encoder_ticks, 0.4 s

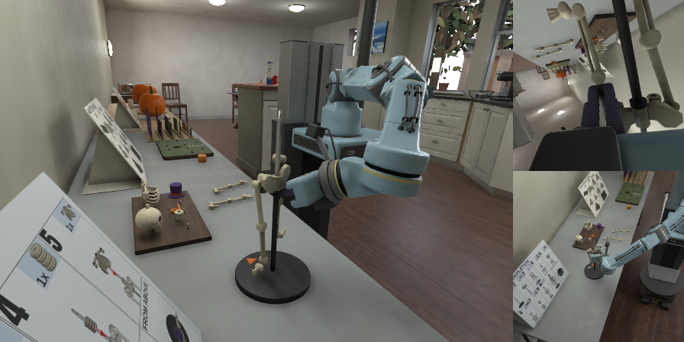R joints 21 83 -42 43 -50 102 -92, 493 -486 160, -77 -49 -41, 50 -86 8, 7. Torso joints 573. Camera 931 -744 363, -86 40 -31, 41 91 2
2289,2998,1569,2539,1480,3213,1006,7,573

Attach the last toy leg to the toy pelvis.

2298,3017,1568,2498,1474,3237,984,0,573
